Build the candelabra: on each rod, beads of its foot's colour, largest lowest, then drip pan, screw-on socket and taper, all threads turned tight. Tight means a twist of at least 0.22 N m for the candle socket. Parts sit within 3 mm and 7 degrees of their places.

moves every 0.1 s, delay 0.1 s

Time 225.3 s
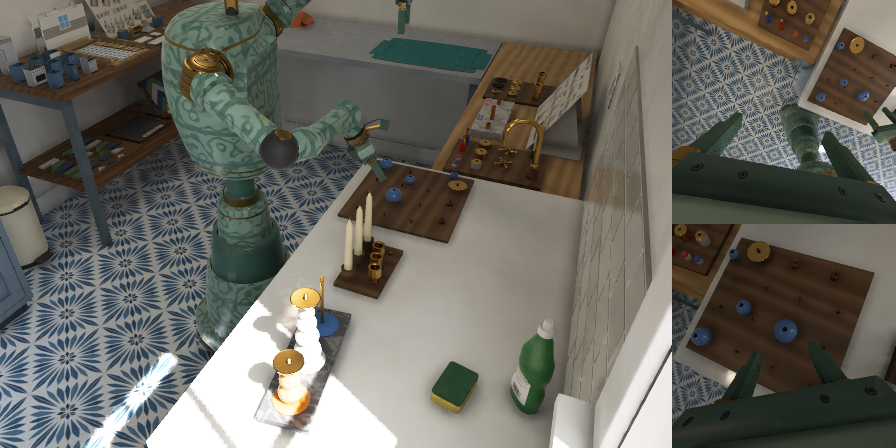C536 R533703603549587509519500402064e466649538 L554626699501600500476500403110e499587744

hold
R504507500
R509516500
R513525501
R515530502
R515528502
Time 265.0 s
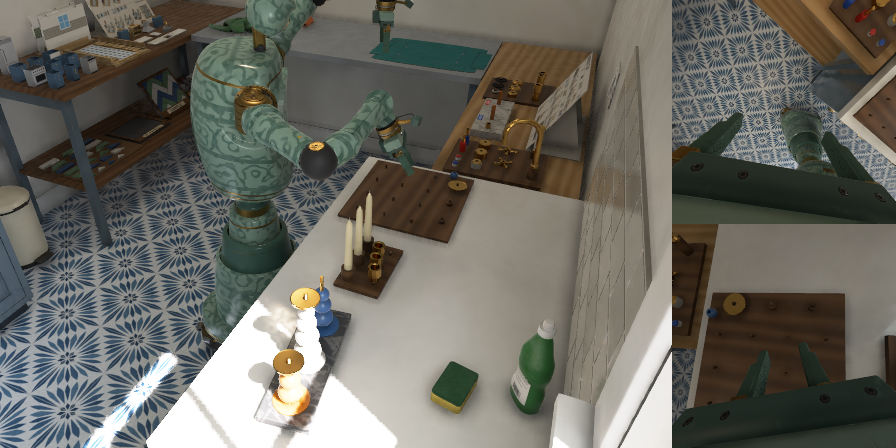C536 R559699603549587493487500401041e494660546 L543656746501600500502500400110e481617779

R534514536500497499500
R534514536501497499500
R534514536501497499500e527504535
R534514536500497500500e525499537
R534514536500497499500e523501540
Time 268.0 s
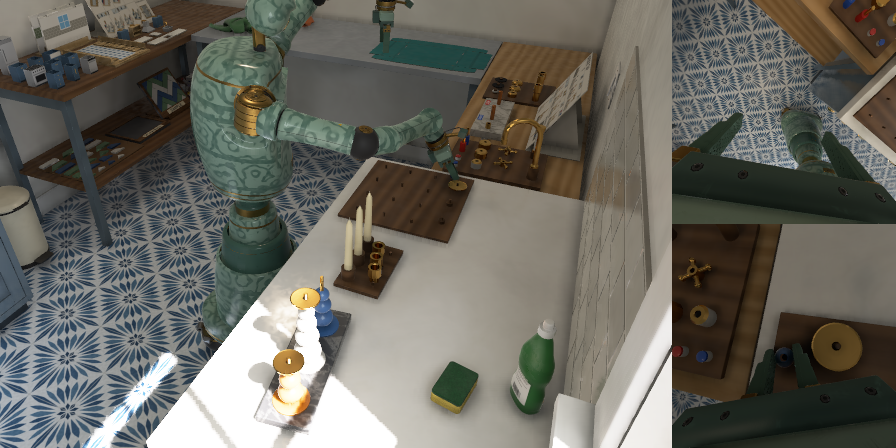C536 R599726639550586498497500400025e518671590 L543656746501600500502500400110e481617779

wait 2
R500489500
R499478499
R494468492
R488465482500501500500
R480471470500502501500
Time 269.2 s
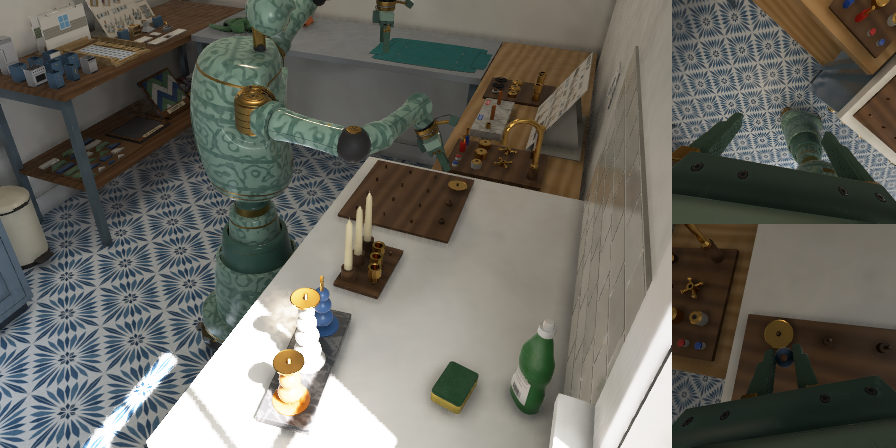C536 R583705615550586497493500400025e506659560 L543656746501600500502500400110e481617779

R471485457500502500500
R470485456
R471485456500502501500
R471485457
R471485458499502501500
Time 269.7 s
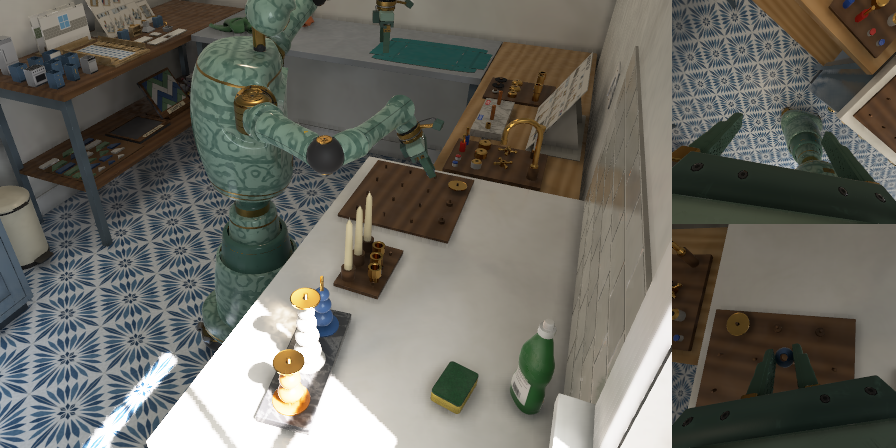C536 R568697592550586495490501401025e487656541 L543656746501600500502500400110e481617779

R471485457499502500500
R471485457500502500500
R471485456500502501500
R471485457500503501500
R471485457
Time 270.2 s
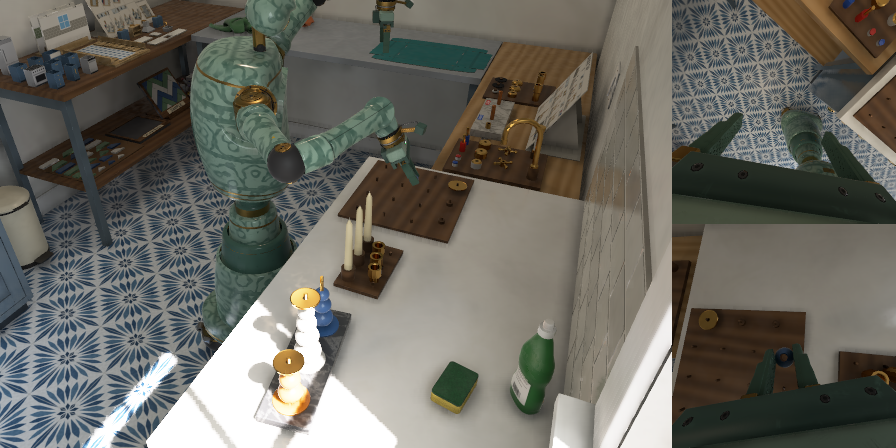C536 R552689568550587493487500401025e464655530 L543656746501600500502500400110e481617779

R471485457500502500500
R471485458499502500500
R471485458499502500500
R472485457500502501500
R472486457500502501500
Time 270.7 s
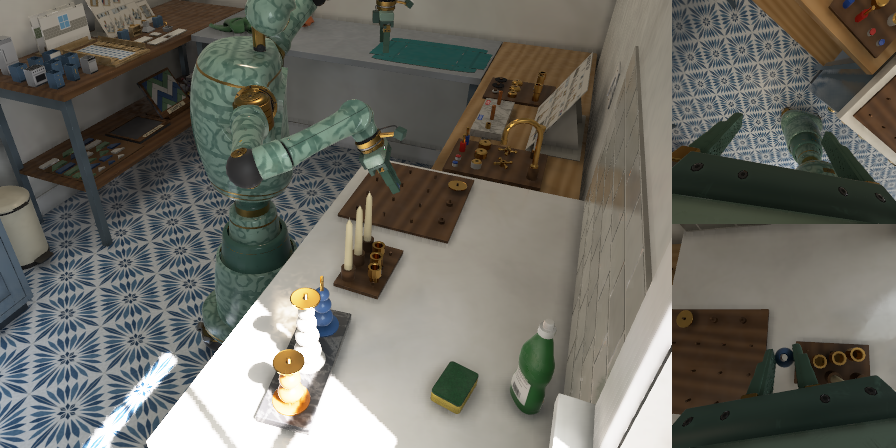C536 R536681545550586492483500401025e442656527 L543656746501600500502500400110e481617779

R471488457500503500500e470507501
R471490457
R471493457500502500500
R470497457499502501500
R470500457499502501500
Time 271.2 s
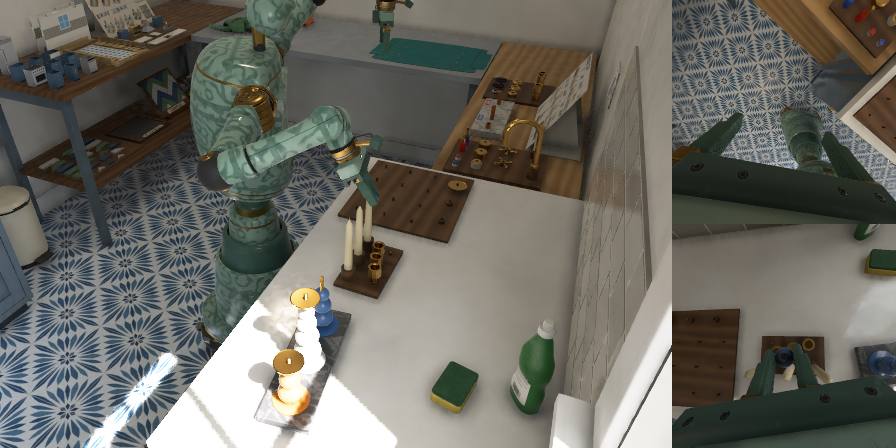C536 R521676521549586490480501402025e426658528 L543656746501600500502500400110e481617779

R471503457500502500500
R471506456500502500500e483504505
R470508456499502500500e485505505
R471509457499502500500e488502504
R471509457499503500500e491501503
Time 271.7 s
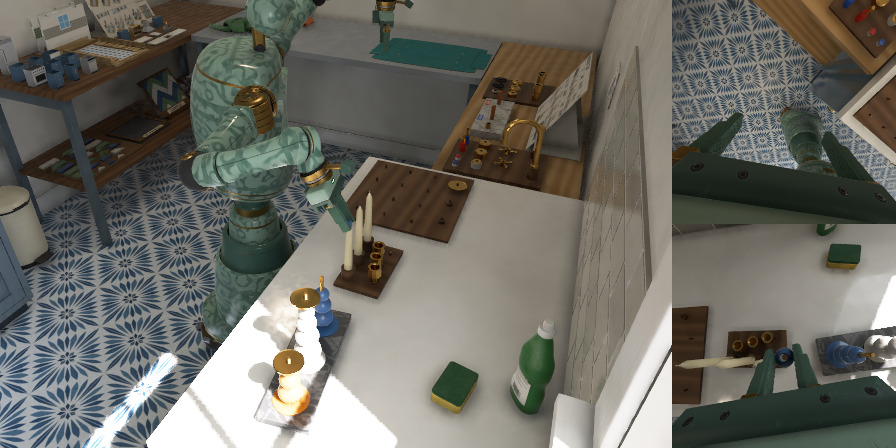C536 R505679497549586488476500403025e416660531 L543656746501600500502500400110e481617779

R471509458e496501501
R473509461500502501500
R476508465500502501500
R482505473
R488503482499501500500
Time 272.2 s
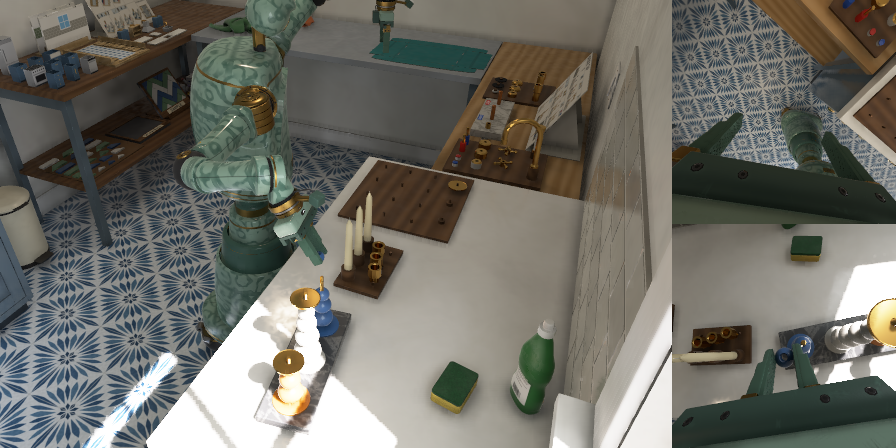C536 R491684476548587487473501404025e415659532 L543656746501600500502500400110e481617779

R495501492
R499500498
hold
hold
R508501498
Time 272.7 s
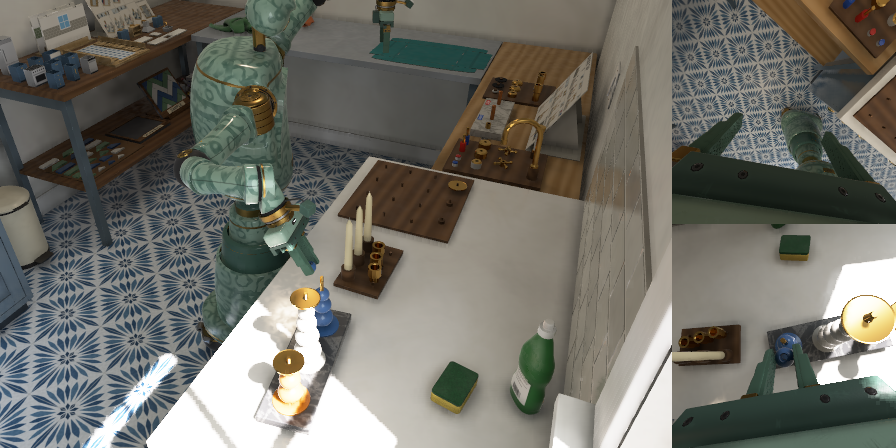C536 R489684472548587486473500404025e416659531 L543656746501600500502500400110e481617779

R515502496
R515503496
R510503497
R504504498
R501505499
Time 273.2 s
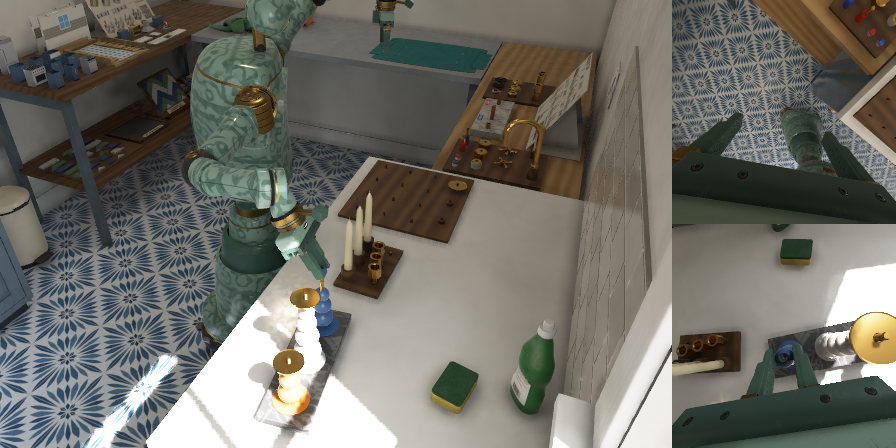C536 R495686471548587486473500404025e421658530 L543656746501600500502500400110e481617779

R500505500
R500505501
hold
hold
hold
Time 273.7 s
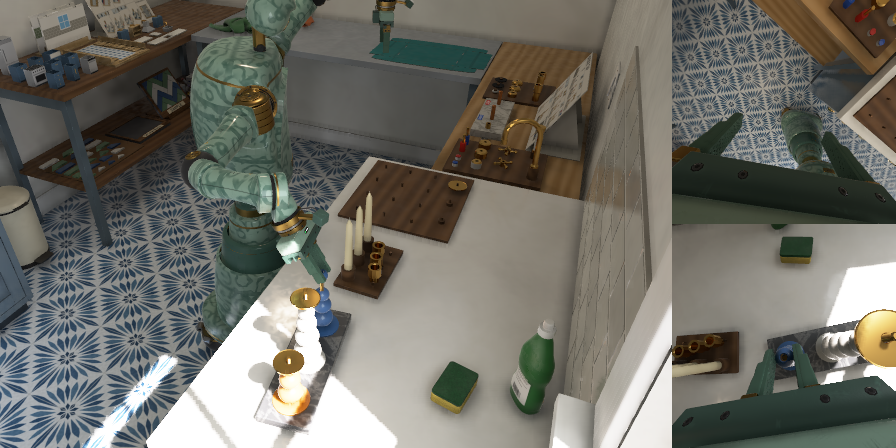C536 R495688471548587486473500404025e420659530 L543656746501600500502500400110e481617779

R499510500e498506501
R499519500e499510500
R500518500
R500513501500500500514
R499507501
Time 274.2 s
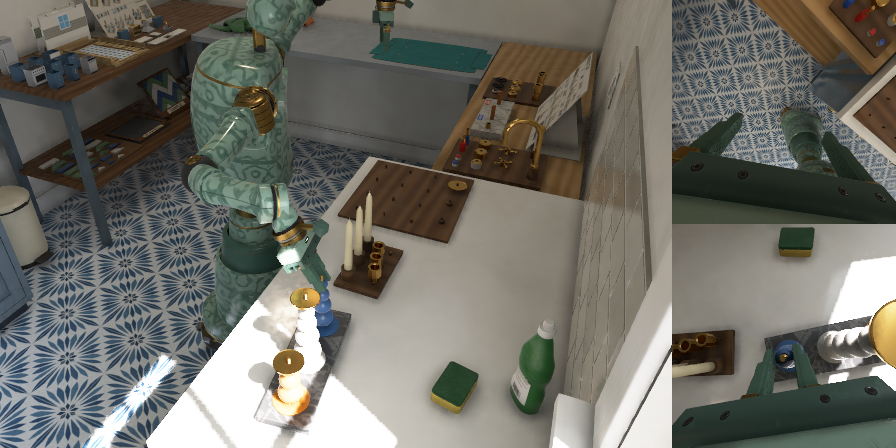C536 R495696471548587486473500404033e419662530 L543656746501600500502500400110e481617779

R499502500
hold
hold
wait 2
R494490502
R490479505500500500535
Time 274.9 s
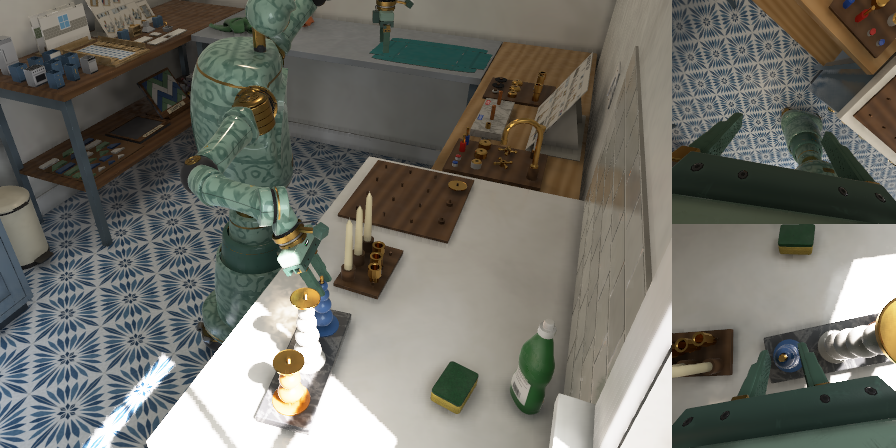C536 R494696471548587486473500404039e419662531 L543656746501600500502500400110e481617779

R493471515
R501468525
R513473534500499500500e496498501
R525481541
R530485543501499500500
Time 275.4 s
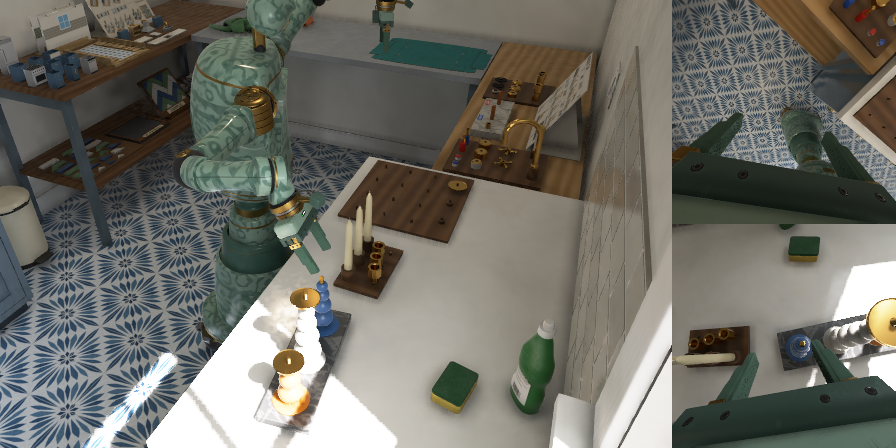C536 R496681483548587486473499404074e415660532 L543656746501600500502500400110e481617779

R531487544501499500500
R531489545
R530492545501498499500e516500495
R531496545e520503494
R531500545
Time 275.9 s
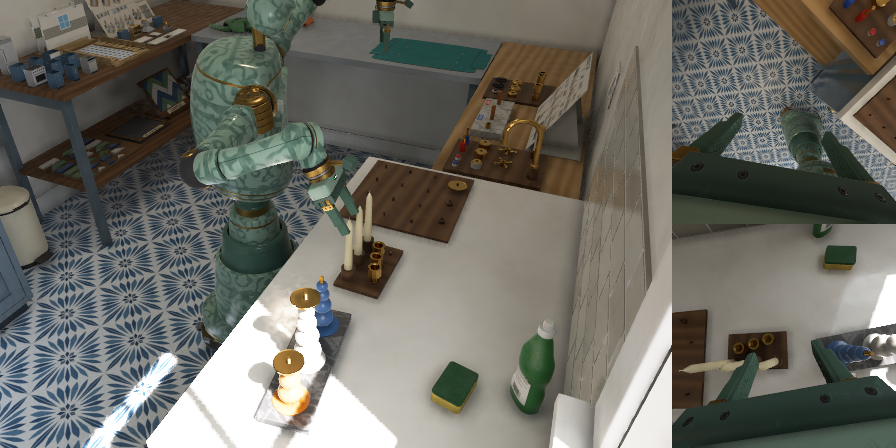C536 R512676507549587487475500403074e423659529 L543656746501600500502500400110e481617779

R530505545500499500500
R529509544500498500500
R530512544
R530514543501498500500
R529515543
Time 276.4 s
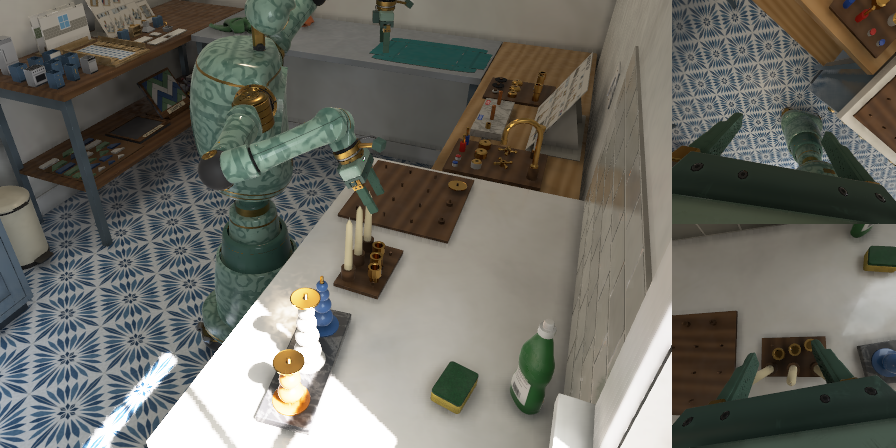C536 R529680532549587488477500403074e436656527 L543656746501600500502500400110e481617779

R528515543
R529515543500498500500
R529514543
R529515543
R529515543500499499500
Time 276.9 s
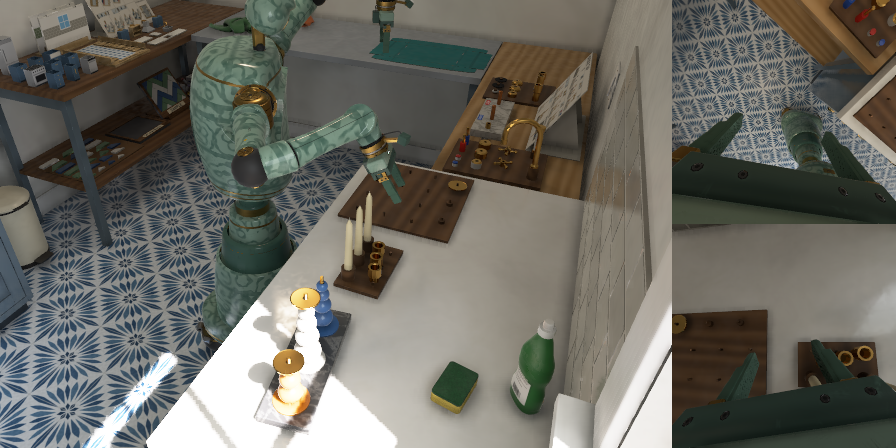C536 R545689556548587489479500402074e458655528 L543656746501600500502500400110e481617779

R529515543501498499500
R528515543
R528514542500499500500
R529514542e544501522
R529514543500499499500e542501525
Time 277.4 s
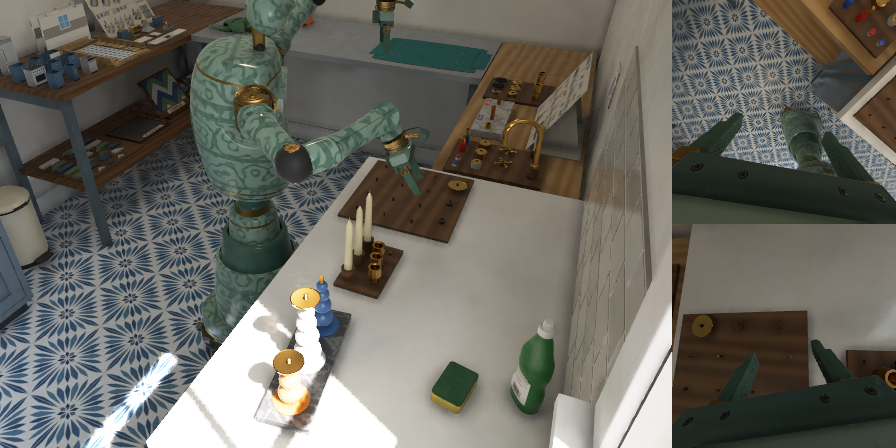C536 R561697579549587490481500402074e483656538 L543656746501600500502500400110e481617779

R529514543500498499500e540504528
R529514543e538505531
R528515542
R529515542500499500500
R529514541
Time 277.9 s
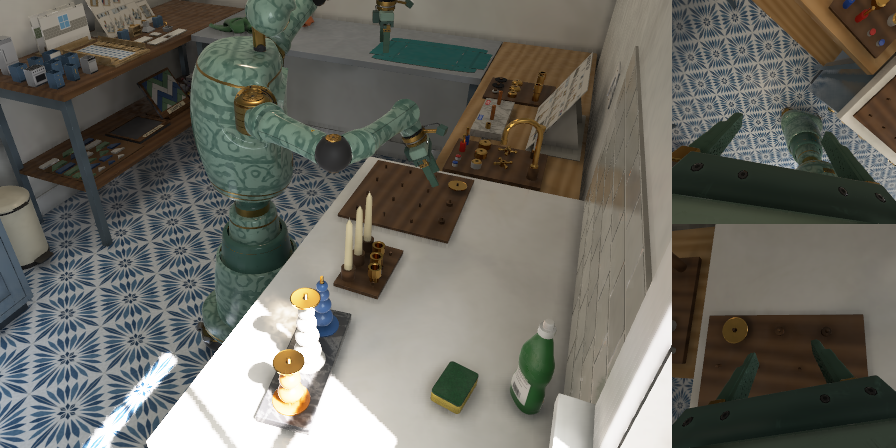C536 R577706603549587491483500402074e504659556 L543656746501600500502500400110e481617779

R527513539501499499500
R524511535
R518508525500499499500
R512505516
R505502507
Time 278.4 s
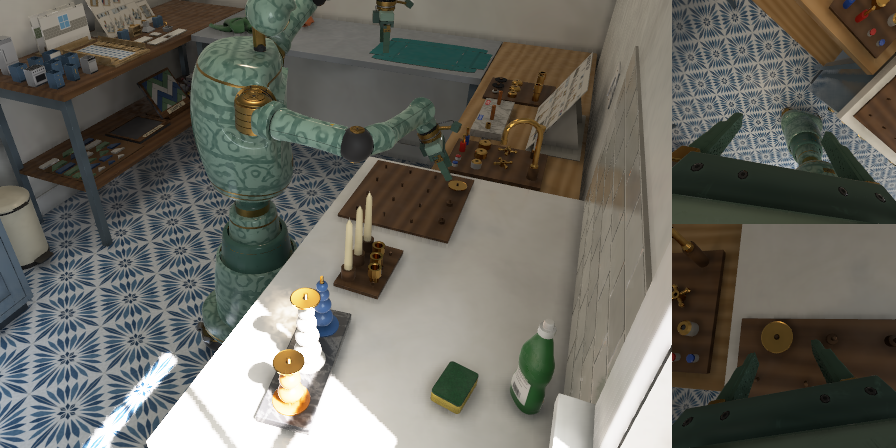C536 R590712622549587492484500401074e514663573 L543656746501600500502500400110e481617779

R501500501
hold
hold
hold
hold
R503506499
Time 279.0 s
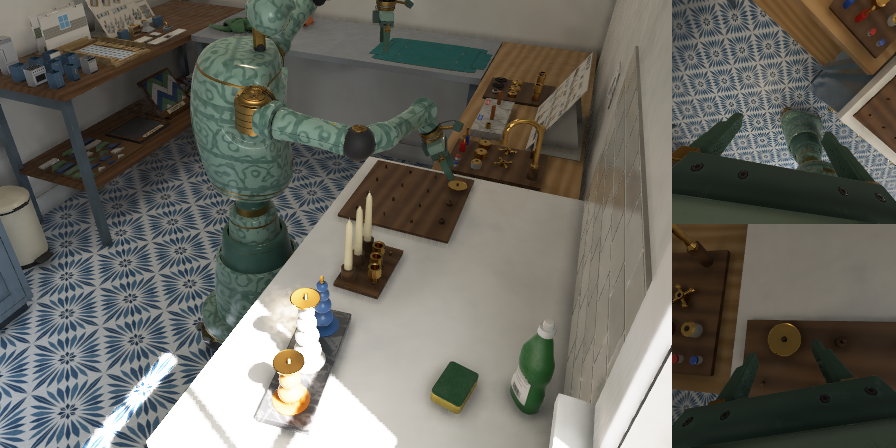C536 R591713623550586492484500401074e514663574 L543656746501600500502500400110e481617779

R508514499
R510519499
R510519498
R510518498
R509516498
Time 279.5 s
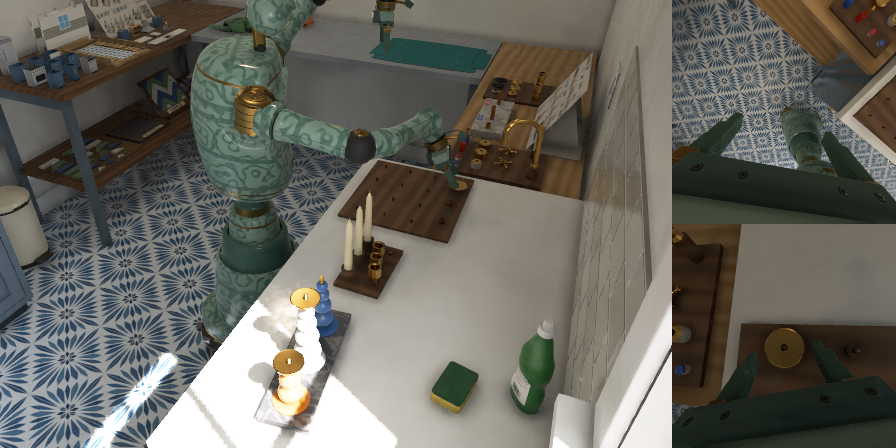C536 R596722622549587492484500401074e515669578 L543656746501600500502500400110e481617779

R506512499
R504507499
hold
R500500500
R500499500500500500482
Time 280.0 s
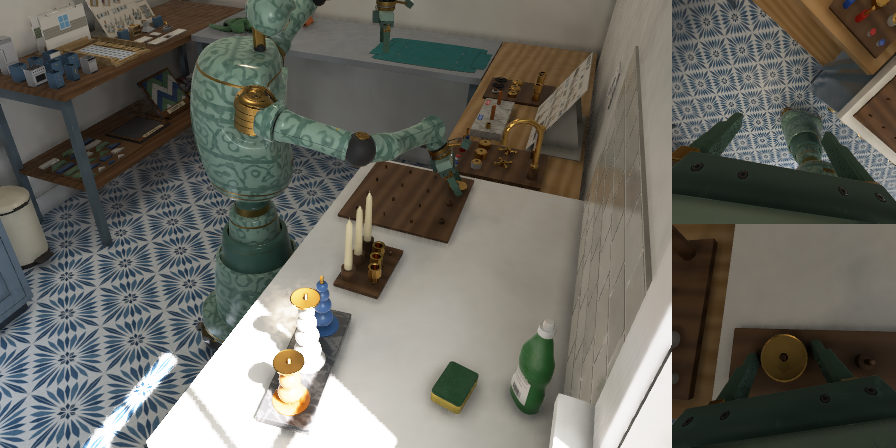C536 R598726622550587492484500401074e515671580 L543656746501600500502500400110e481617779

hold
hold
hold
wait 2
R499489500
R499477499
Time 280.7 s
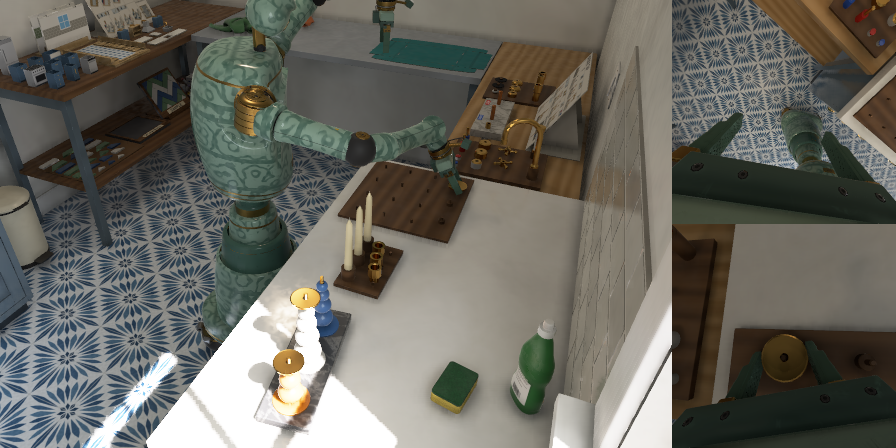C536 R598725622549587492484500401058e516670579 L543656746501600500502500400110e481617779

R494467492
R487463484
R478469473500501500500
R471477464500502500500
R468481460500502500500
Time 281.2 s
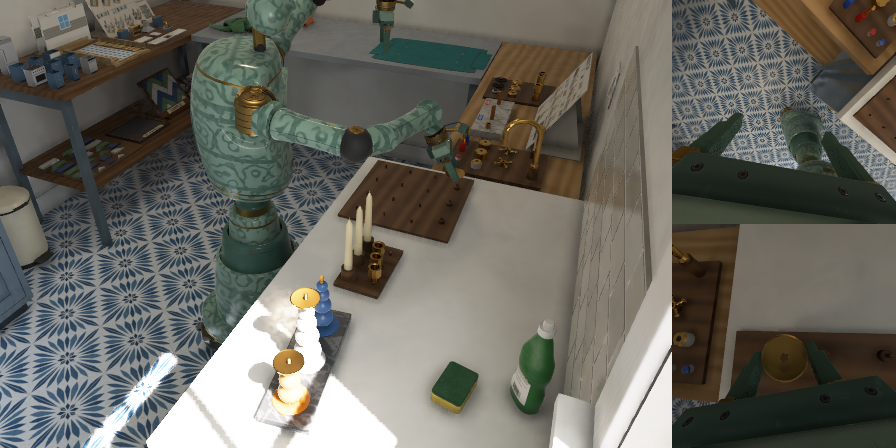C536 R590709611550586491483500401058e510661565 L543656746501600500502500400110e481617779

R468481460500502501500
R468481460500502501500
R468482460500502501500
R468482460500503501500
R467482459
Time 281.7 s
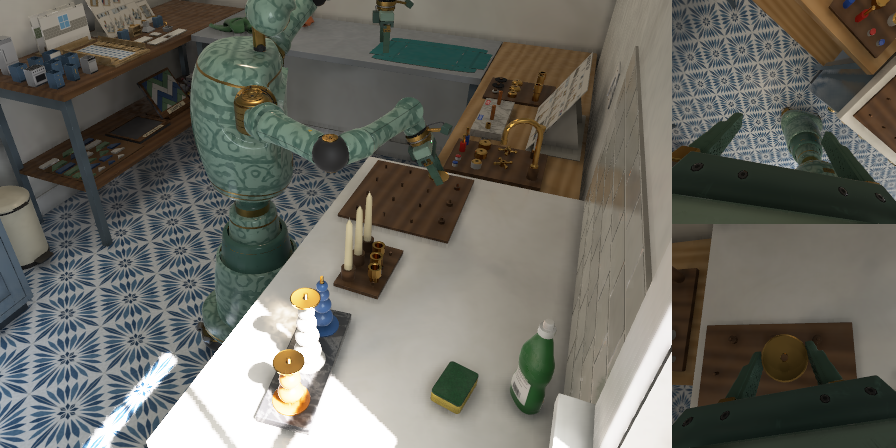C536 R573698589549586490479500402058e493656545 L543656746501600500502500400110e481617779

R468482460500502500500
R468481460500502500500
R468481460500502501500
R468482459500503501500
R468482460
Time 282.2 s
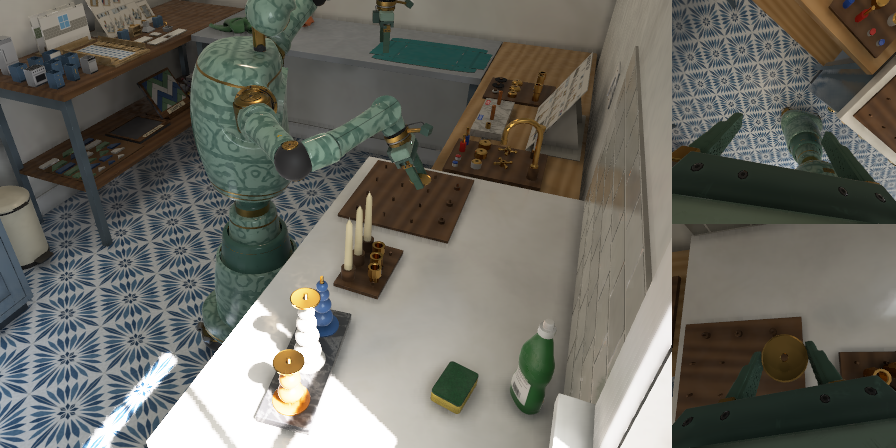C536 R556689567549587488475501403058e470654532 L543656746501600500502500400110e481617779

R468481460499502500500
R468482460499503500500
R468482460
R468482460500502501500
R468481459500503501500
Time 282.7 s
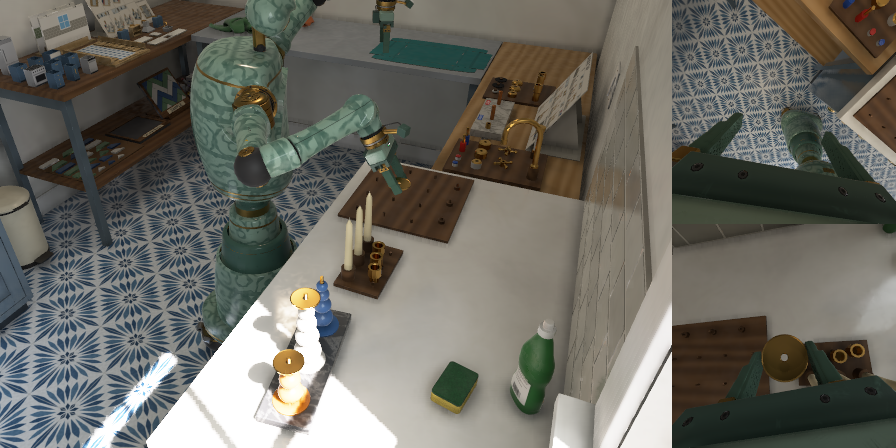C536 R539679545548586486472500404058e448655527 L543656746501600500502500400110e481617779

R468482459
R468484460500502500500e470507500
R468487459499503500500e472508502
R467491458499503500500e474508503
R467496458500503501500e472506505
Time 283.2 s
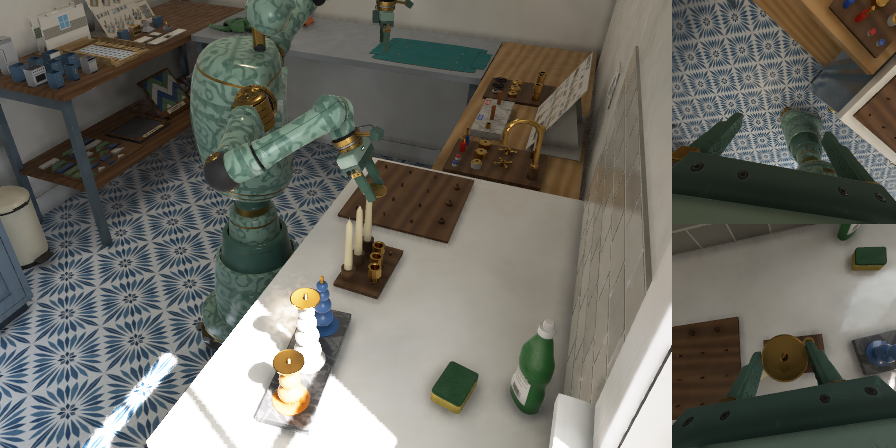C536 R521671523548586484468500405058e431659528 L543656746501600500502500400110e481617779

R467502458500503501500e474505505
R467507459
R467510459499502500500
R467514460499503500500
R469517461e481507507
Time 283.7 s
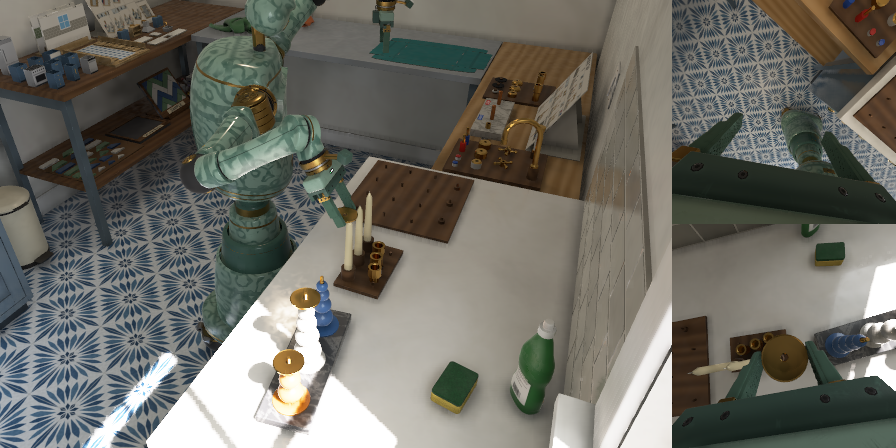C536 R503676500547587482464500407058e417662531 L543656746501600500502500400110e481617779

R469517461500502500500e486509506
R468517461500503500500
R471516464
R474514468500502500500
R480510476
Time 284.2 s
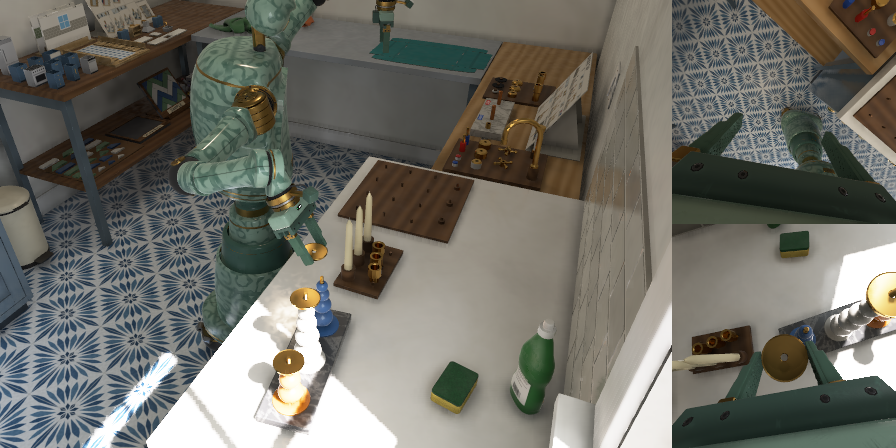C536 R487685479546586481460501408058e411665534 L543656746501600500502500400110e481617779

R486507484499501501500
R493503492
hold
hold
hold
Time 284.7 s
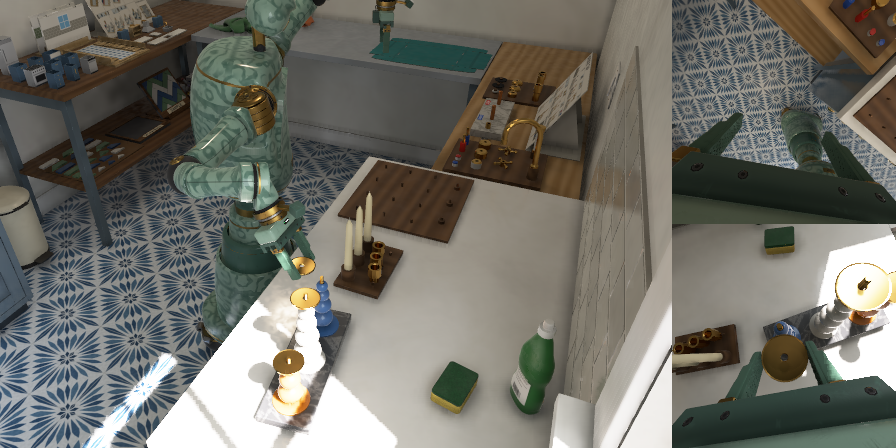C536 R484687475546587480460500408058e410665534 L543656746501600500502500400110e481617779

R508500497
R516501493e516501493
R521502491
R522502490
R515502493
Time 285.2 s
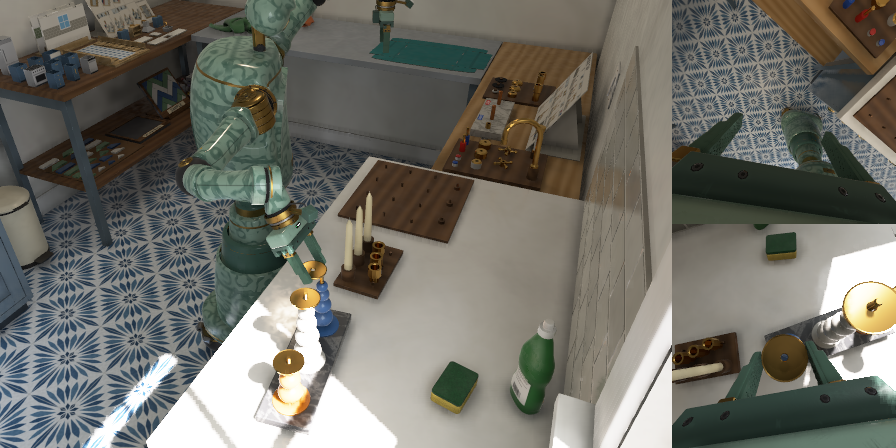C536 R492688471545587480460500408058e418664531 L543656746501600500502500400110e481617779

R508502496
R503504499
R501505500
R500505500
R500505500
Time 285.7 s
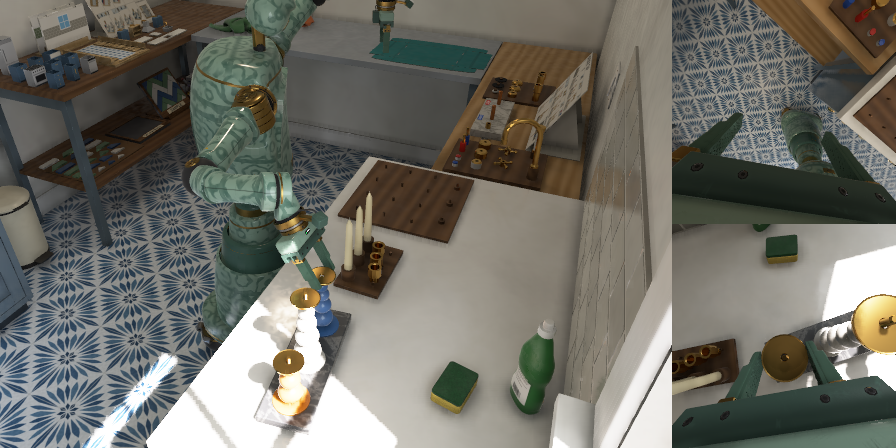C536 R495690470545587480460500408058e420664530 L543656746501600500502500400110e481617779

hold
hold
hold
R499504500
R499509500500500499515
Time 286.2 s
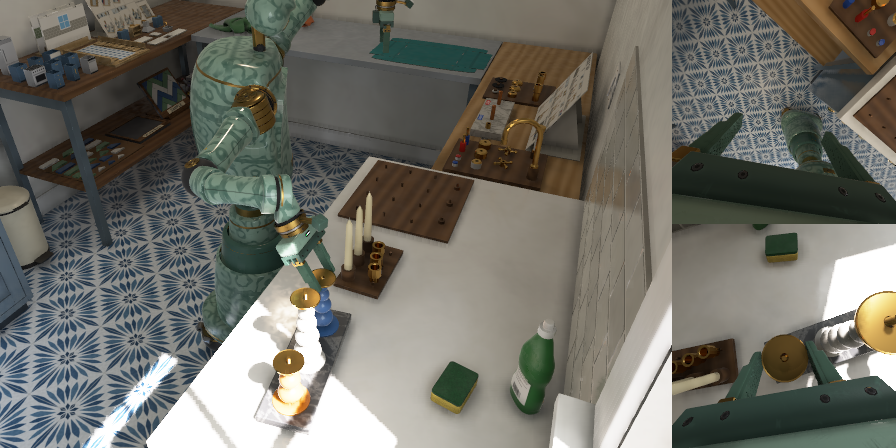C536 R495692470545587480460500408058e420664530 L543656746501600500502500400110e481617779

R500507500
hold
R500500501
hold
hold
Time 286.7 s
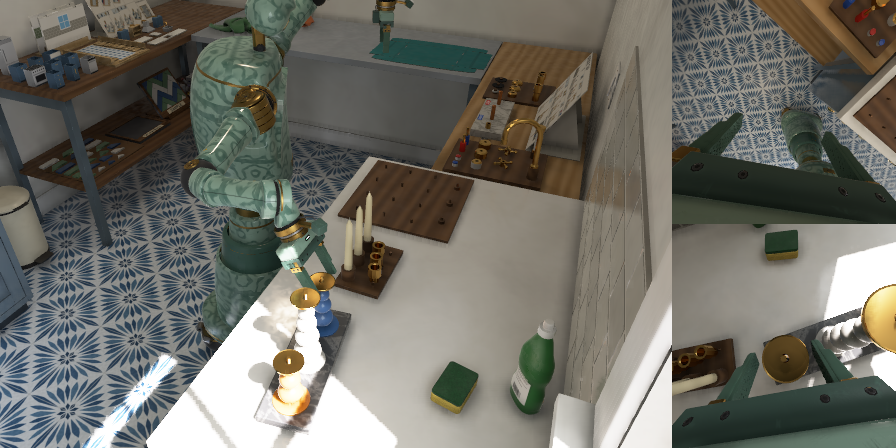C536 R495694470546586480460500408073e419665531 L543656746501600500502500400110e481617779

hold
R495490502
R490481506e495497501
R490474516500500501500e493497502
R495473526501499502500
R506480537502498504500
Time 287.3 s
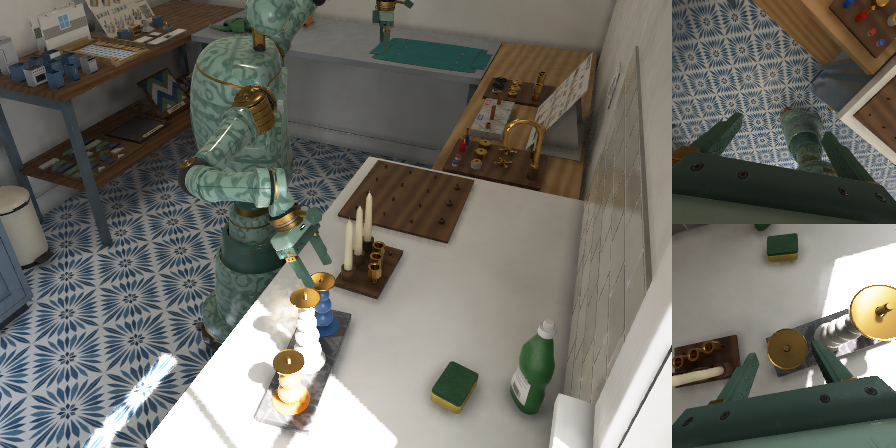C536 R491685475545587480460500408073e416664532 L543656746501600500502500400110e481617779

R516490545502497505500
R520495548502497505500e502496499
R520495549502497504500e508499497
R520495548503496504500
R521495549503496505500
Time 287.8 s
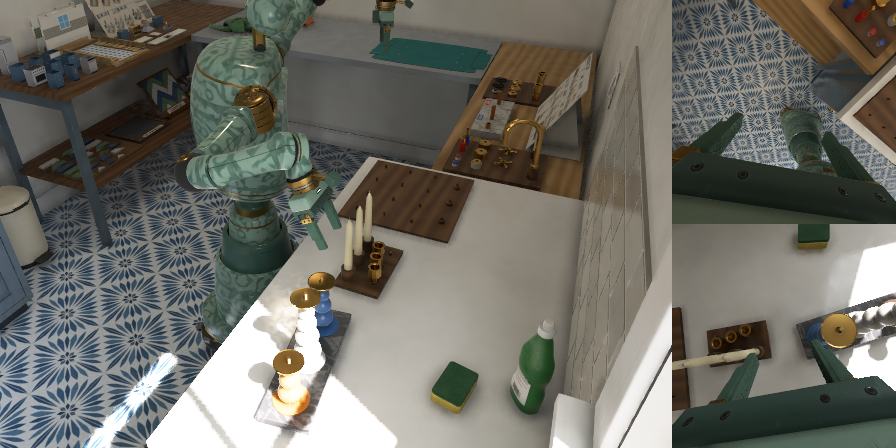C536 R500680500539591485464499407073e417661531 L543656746501600500502500400110e481617779

R521495549502497505500
R520496549502497505500
R520495548503497504500
R520495548502496504500e531495494
R520495548502496505500e535497494
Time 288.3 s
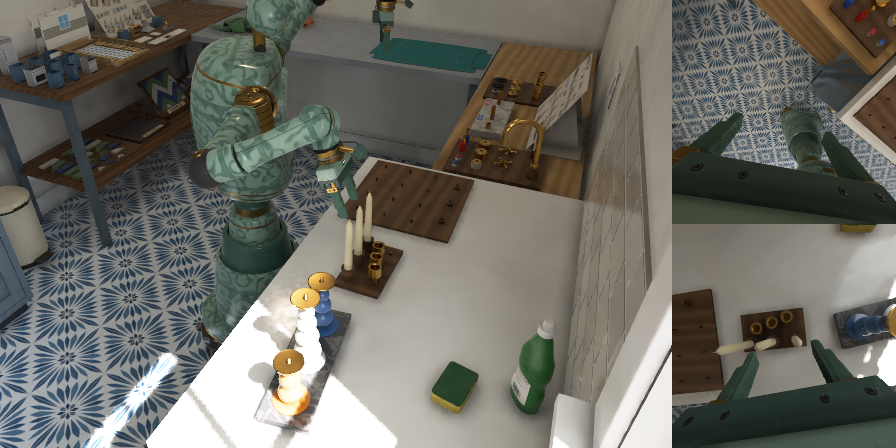C536 R511677526531594490470500405073e430657528 L543656746501600500502500400110e481617779

R520495548502497505500
R520495548502497505500
R520496547502497505500
R521499546502496505500
R523503545502496505500
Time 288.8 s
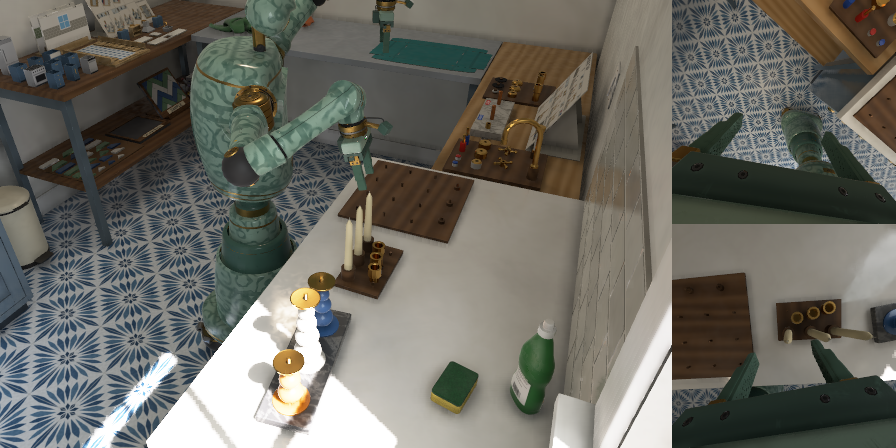C536 R522675552522597494476500403073e453654527 L543656746501600500502500400110e481617779

R526508543502496505500
R527514540502497505500
R529520535501497505500
R530526530501497504500
R530530526501497504500e533507516
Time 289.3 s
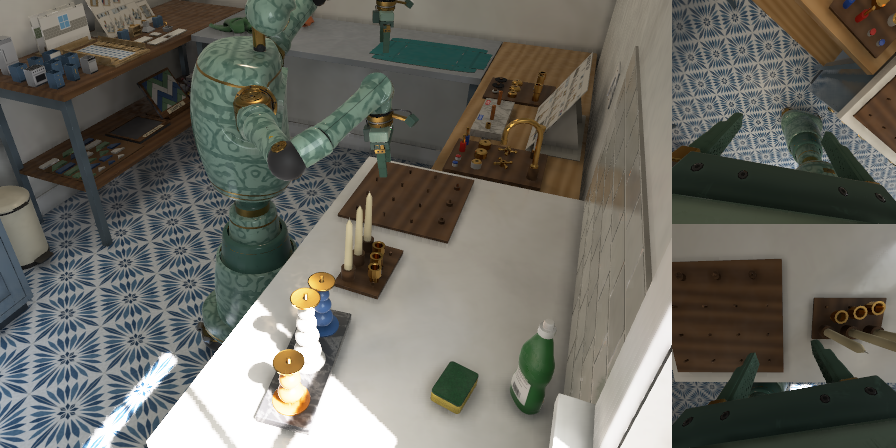C536 R537683574512599497482499402073e478654535 L543656746501600500502500400110e481617779

R530533523501497504500
R530533521501497504500
R530534520501497504500
R528532519501497503500
R525528516501497503500
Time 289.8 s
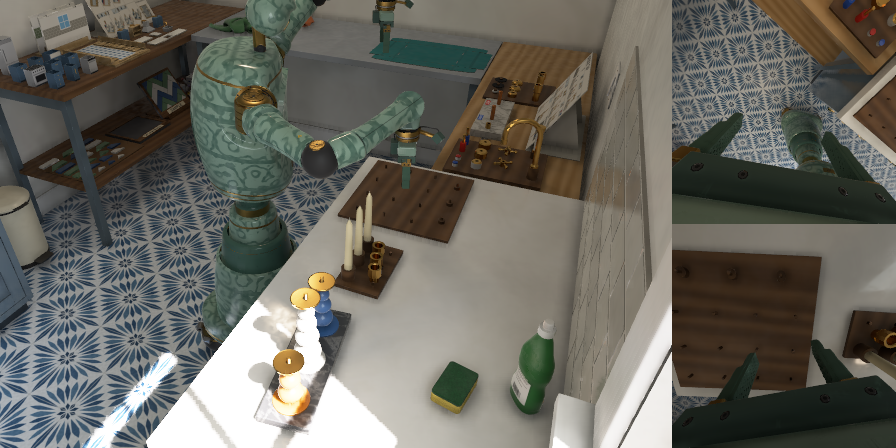C536 R553701587503600499488499401073e495660547 L543656746501600500502500400110e481617779

R519521512501498502500
R513514507500499501500
R506507503
hold
hold
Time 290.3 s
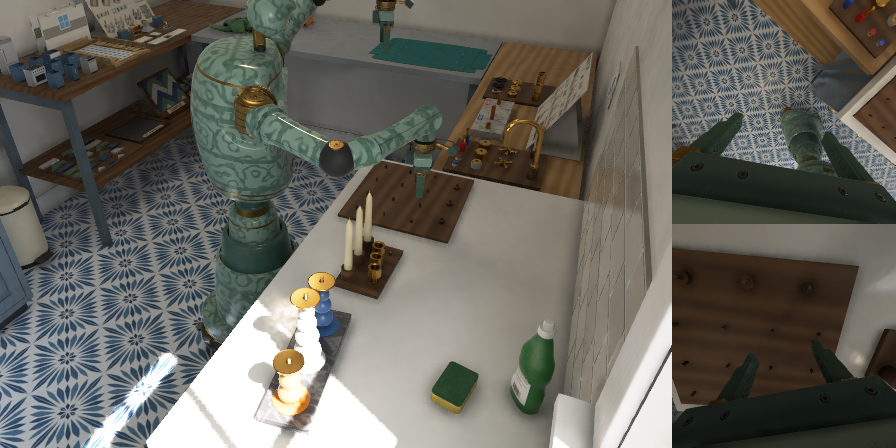C536 R561710592500600500490500400073e500663552 L543656746501600500502500400110e481617779

hold
hold
hold
R500497500 L499498500
R499493500e499491500 L499493500e498493500
R499487500e497483501 L498487500e497487499
